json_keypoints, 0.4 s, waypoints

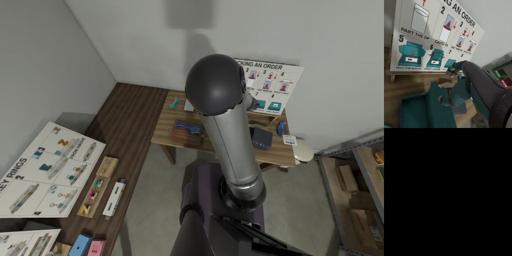R 497 -51 1030, 10 -7 -99, 80 -59 12, 63, tips 15 8 125, 24 86 125, 6 86 125, -10 40 66, -22 39 60. Base. Camera 5 166 1633, 47 8 -88, 18 -98 0
{"arm": {"points": [485.3, -42.8, 1148.9, 463.7, -27.0, 1024.7, 530.4, -75.9, 1034.8], "thumb": [14.8, 7.7, 124.5], "index": [24.1, 86.1, 124.9], "middle": [6.2, 85.7, 125.0], "ring": [-9.6, 39.9, 65.5], "little": [-21.5, 38.6, 59.6]}, "base": [0.0, 0.0, 0.000]}

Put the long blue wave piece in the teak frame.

{"arm": {"points": [526.8, -217.8, 1107.4, 509.3, -186.7, 985.4, 549.6, -260.2, 989.8], "thumb": [14.8, 7.6, 124.5], "index": [24.1, 86.3, 124.9], "middle": [6.1, 85.5, 125.0], "ring": [-9.6, 39.9, 65.6], "little": [-21.0, 39.3, 59.2]}}
